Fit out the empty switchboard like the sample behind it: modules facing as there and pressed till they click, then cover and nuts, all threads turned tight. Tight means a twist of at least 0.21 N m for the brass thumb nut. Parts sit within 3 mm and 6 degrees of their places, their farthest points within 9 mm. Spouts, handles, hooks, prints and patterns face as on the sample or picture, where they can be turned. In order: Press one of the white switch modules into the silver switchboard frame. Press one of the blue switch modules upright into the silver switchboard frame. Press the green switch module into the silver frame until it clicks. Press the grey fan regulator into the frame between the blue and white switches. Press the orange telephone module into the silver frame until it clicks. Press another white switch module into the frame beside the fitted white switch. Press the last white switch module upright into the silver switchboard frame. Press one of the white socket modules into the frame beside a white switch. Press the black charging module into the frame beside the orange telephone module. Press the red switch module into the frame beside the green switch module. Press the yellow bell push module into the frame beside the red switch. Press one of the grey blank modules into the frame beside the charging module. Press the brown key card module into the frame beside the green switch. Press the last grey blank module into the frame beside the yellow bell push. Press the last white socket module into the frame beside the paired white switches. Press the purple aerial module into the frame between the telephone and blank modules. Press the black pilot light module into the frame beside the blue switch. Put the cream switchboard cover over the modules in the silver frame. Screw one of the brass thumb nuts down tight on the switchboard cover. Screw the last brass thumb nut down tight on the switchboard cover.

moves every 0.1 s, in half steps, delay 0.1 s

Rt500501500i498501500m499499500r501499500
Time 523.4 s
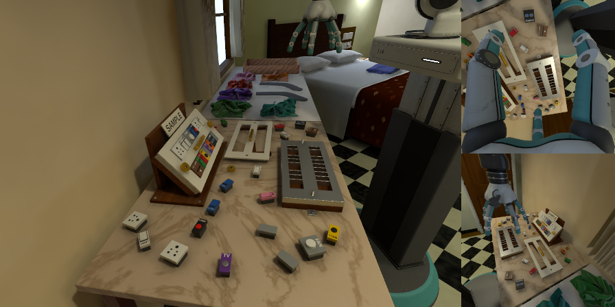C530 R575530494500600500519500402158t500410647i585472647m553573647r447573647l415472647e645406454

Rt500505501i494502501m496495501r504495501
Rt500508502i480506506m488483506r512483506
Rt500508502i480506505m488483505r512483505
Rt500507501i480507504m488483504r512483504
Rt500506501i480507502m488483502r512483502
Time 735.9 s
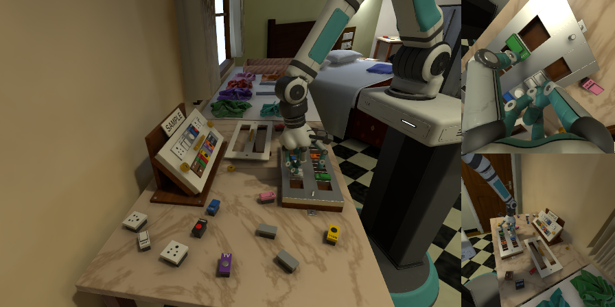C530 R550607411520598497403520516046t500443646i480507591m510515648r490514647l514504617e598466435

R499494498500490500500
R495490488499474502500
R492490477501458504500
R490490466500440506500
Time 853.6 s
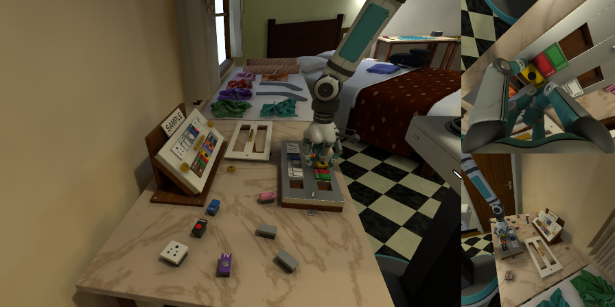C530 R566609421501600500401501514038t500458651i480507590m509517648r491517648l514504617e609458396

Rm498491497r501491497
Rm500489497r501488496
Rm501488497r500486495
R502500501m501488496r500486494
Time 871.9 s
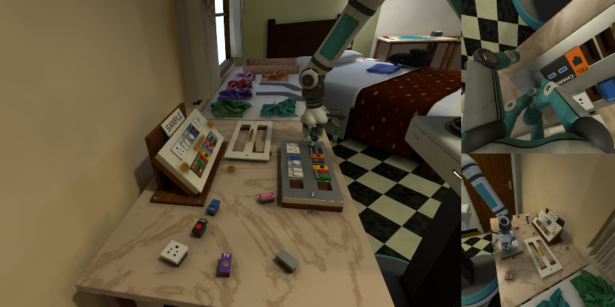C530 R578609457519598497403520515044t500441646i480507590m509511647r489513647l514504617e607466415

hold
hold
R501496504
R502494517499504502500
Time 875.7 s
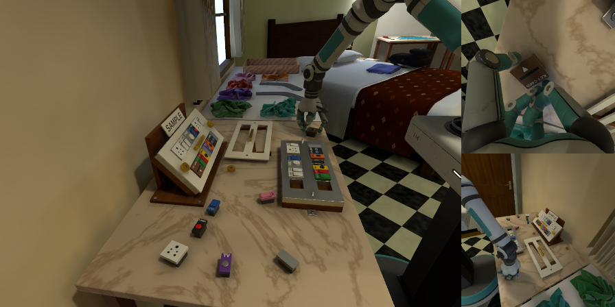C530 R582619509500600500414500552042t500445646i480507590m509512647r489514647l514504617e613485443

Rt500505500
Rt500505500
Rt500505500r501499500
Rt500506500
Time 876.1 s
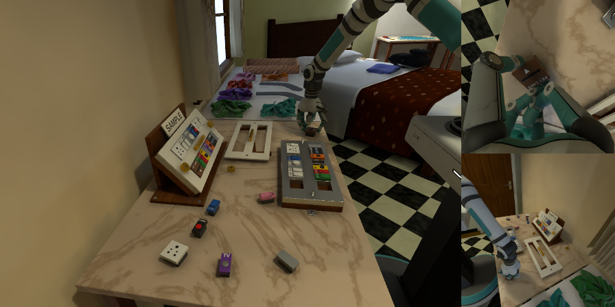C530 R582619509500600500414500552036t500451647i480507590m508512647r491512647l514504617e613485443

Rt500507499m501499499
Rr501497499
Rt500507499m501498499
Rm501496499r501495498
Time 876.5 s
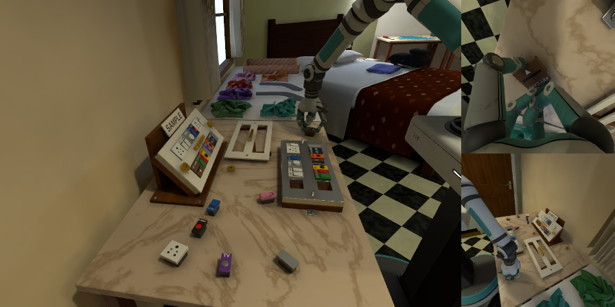C530 R582619509500600500414500552036t500454647i480507590m509513647r491513647l514504617e613485443

R501496496t500511498m500494498l503501496
R498488491t500514497m499493498r501493497
R497478481500498500500t500514497
R494462455500496500500t500514496m498492497r500491496
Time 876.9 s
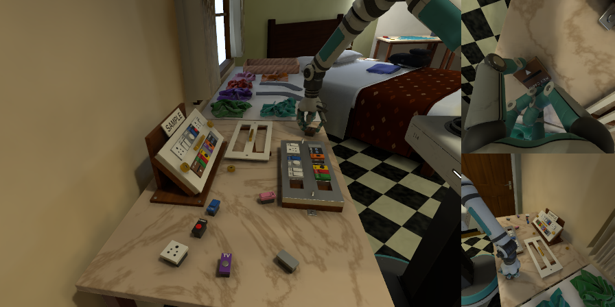C530 R582618508500600500414500552035t500455647i480507590m509513648r492513647l514504617e613484442

R487450424500492500500t500515496m498491496r500490496
R481446393500488500500
R478446374500488500500
R478452368500488500500
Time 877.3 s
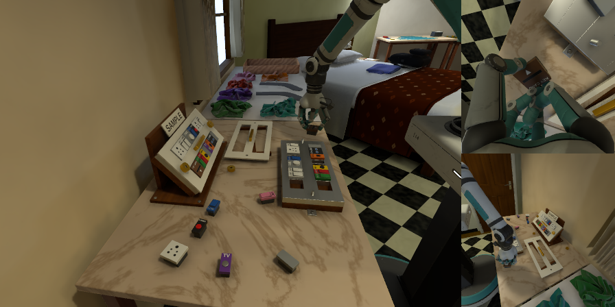C530 R578607489500600500411500545035t500455647i480507590m509513648r491513647l514504617e613473430

R476460367498486499500
R476476367498486499500
R476490367498486501500
R476496367498486501500
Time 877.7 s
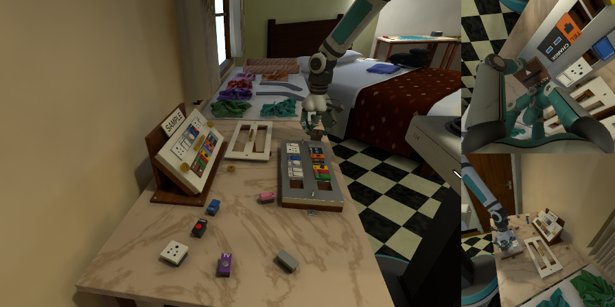C530 R573600460500600501407500536035t500455647i480507590m509513648r491513647l514504617e615460412

R476498367498486499500
R476500367498486499500
R476500367498488499500
R476500367498488501500
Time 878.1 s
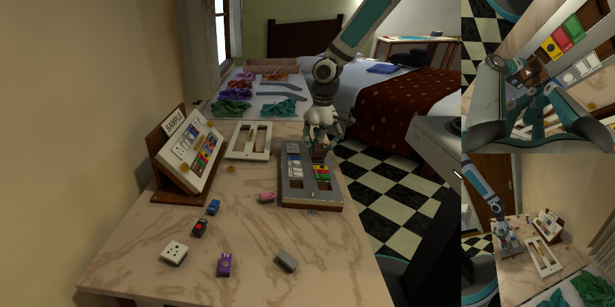C530 R567600430501600501403500526035t500455647i480507590m509513648r491513647l514504617e616455397

R477502371498486501500
R480508389498488501500
R484514413498490499500
R490514445
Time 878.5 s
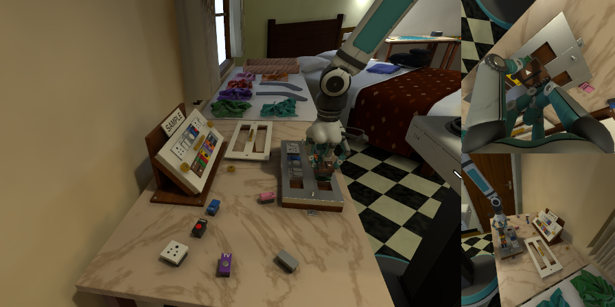C530 R563601404500600501401500517035t500455647i480507590m509513648r491513647l514504617e616454387

R494510476498498501500
R498506493
hold
R502498501
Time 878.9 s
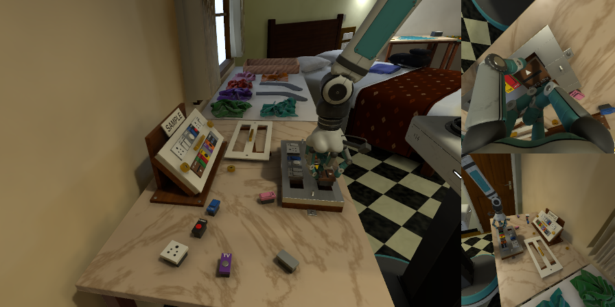C530 R562604398500600500401500515035t500455647i480507590m509513648r491513647l514504617e614454385

hold
hold
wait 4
R503504503
R507512506
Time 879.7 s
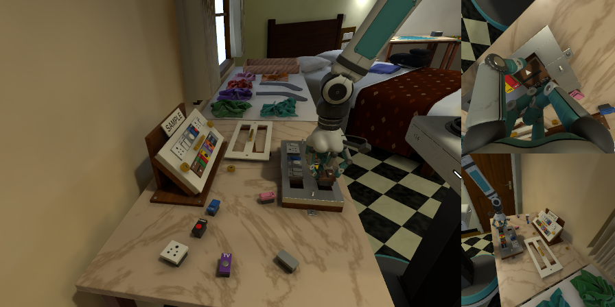C530 R562604398500600500401500515035t500455647i480507590m509513648r491513647l514504617e614454385

R505518504498502501500
R501520502
R501518502500500500500
R502514501
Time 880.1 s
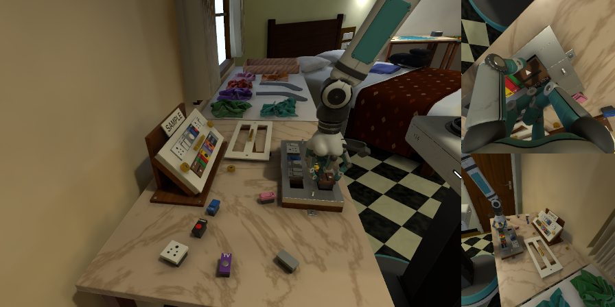C530 R562607399500600499401500516035t500455647i480507590m509513648r491513647l514504617e610456387

R502510501
R502510501
R502512501
R502512499
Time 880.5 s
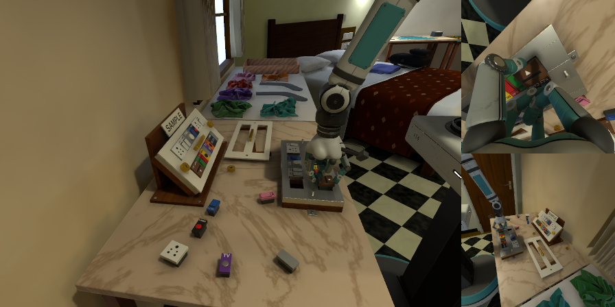C530 R562610399500600499401500516034t500455647i480507590m508513647r491513648l514504617e608457387

R502512499
hold
hold
R501506496506500500500
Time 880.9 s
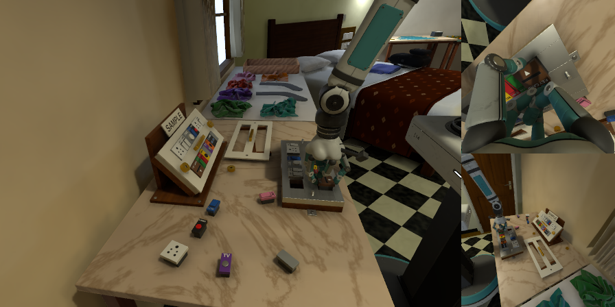C530 R562611400500600499401500515034t500455647i480507590m507512647r490513647l514504617e607457388

R502502494513500499500
R502502494515500500500
R501500496514502502500
R501504498
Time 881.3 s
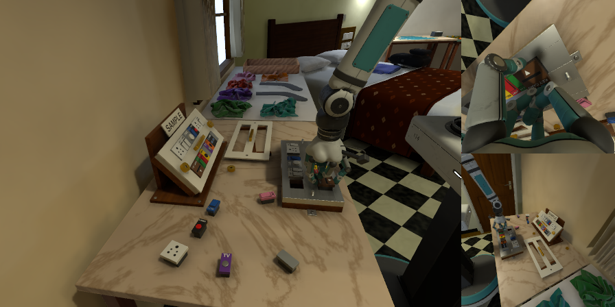C530 R562610399501600507401500515034t500455647i480507590m507513647r490513647l514504617e607457385

R500508500504500501500
R502510501
R500512500
hold
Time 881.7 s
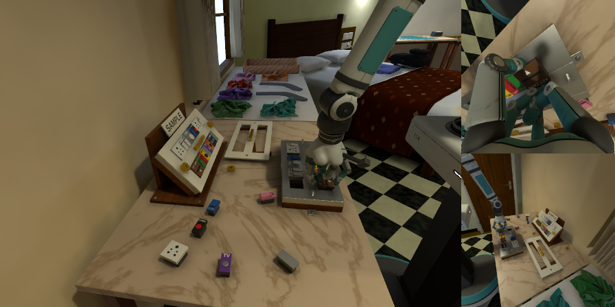C530 R562611399501599511401499515034t500455647i480507590m508513647r490513647l514504617e606457384

R501504502
hold
hold
R501500502493500502500l501501498
R503498503489500503500t500509498m500495498r501494498
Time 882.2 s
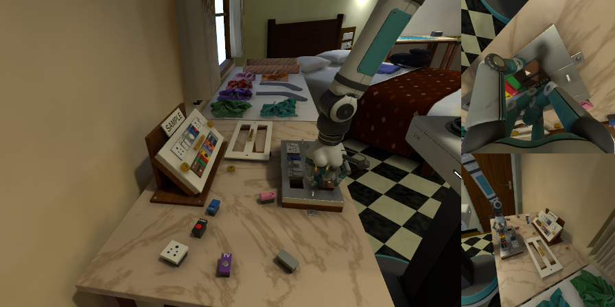C530 R562612399501599511401499515034t500455647i480507590m508513647r490513647l514504617e605458384

R501498504491500502500
R501500502
hold
Rm499494498
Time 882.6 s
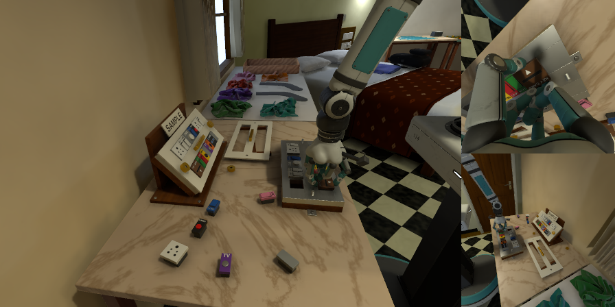C530 R562612399500600505401499515035t500455647i480507590m508513648r491513648l514504617e606458386

Rt500496501m500498499r499501500
hold
Rt500496501
Rt500496500
Rt500498500
Rt500498500
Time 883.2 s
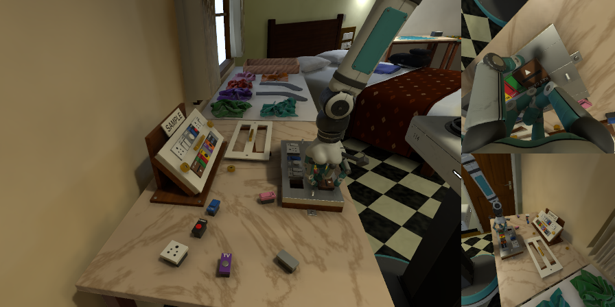C530 R562612399500600505401499515039t500450648i480507590m508513647r490514648l514504617e606458386

Rt500498500
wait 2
Rt500498500
hold
Rm500499500
Rt500498500
R502496501t500495499l503502496
R497480503497500489500t500495499
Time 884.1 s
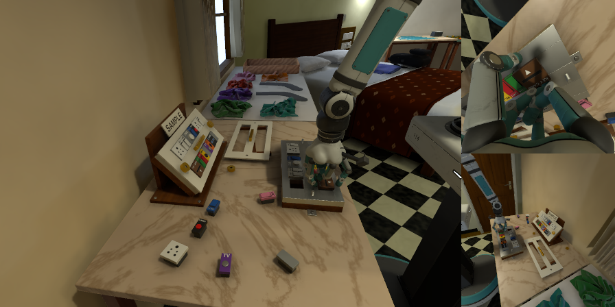C530 R562612399500600505401499515043t500445648i480507590m508514648r490514648l514504617e606458386

R499466504491500479500
R519472499488502476500
R541492495490502477500l503501496
R532510496494500484500
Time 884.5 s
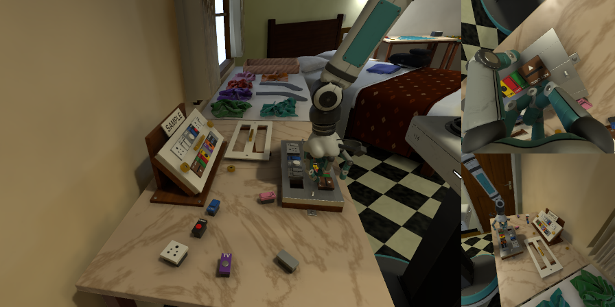C530 R564607399513599500402513515045t500441647i480507590m508513648r490514648l514504617e607457387

R512520501
R499528502
R499538502r499503502
R506536502r499504503
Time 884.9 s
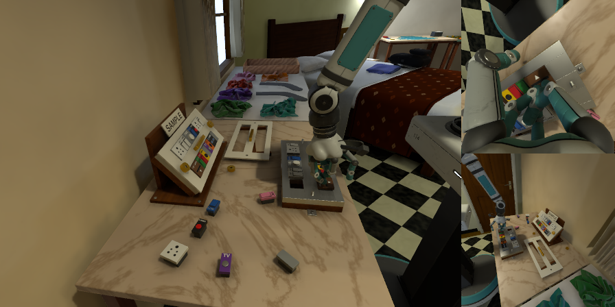C530 R567609398519598497403519515041t500440647i480507590m509509646r491510645l514504617e603459388

R508526500r499507504
R511524499
R511518499
R515494498
